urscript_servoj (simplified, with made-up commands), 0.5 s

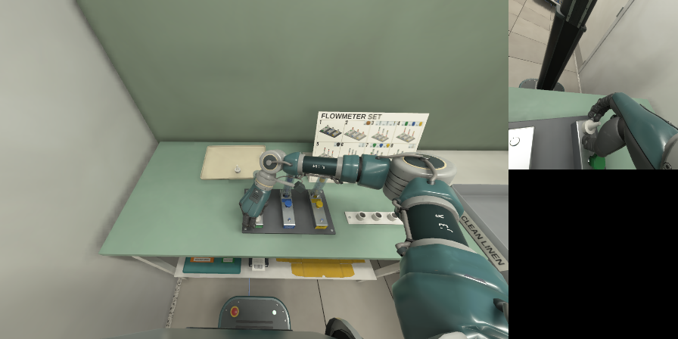R joints 77 33 -99 100 -66 69 94, 383 -4 910, 0 0 -100, -81 59 0, 34, tips 15 22 124, 23 72 126, 6 71 125, -10 40 64, -21 39 59. Torso joints 761. Base. Camera 131 -2 1478, 64 1 -77, 2 -100 0
servoj([1.3360, 0.5792, -1.7338, 1.7473, -1.1586, 1.2055, 1.6342])
rq_move(164)
set_thumb([0.015, 0.022, 0.124])
set_index([0.023, 0.072, 0.126])
set_middle([0.006, 0.071, 0.125])
set_ring([-0.010, 0.040, 0.064])
set_little([-0.021, 0.039, 0.059])
set_torso([0.761])
set_base([0.000, 0.000, 0.0000])

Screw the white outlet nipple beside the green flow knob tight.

servoj([1.3915, 0.2874, -1.8061, 1.6009, -1.2478, 1.6927, 0.9035])
rq_move(163)
set_thumb([0.015, 0.022, 0.125])
set_middle([0.006, 0.071, 0.126])
set_ring([-0.010, 0.040, 0.066])
